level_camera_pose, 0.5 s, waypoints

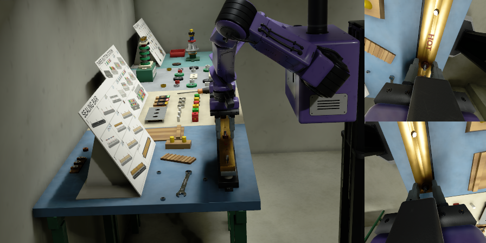R 118 576 1807, 0 100 0, -100 0 5, 34. L 108 577 1592, 0 100 -1, 100 0 -5, 34. Base. Camera 655, -2 31 95, 100 6 0
R530644702500600500400500505034 L527644648500600499600500495034 B500500500

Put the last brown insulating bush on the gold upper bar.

R530640702 L527640648500600499600500495034
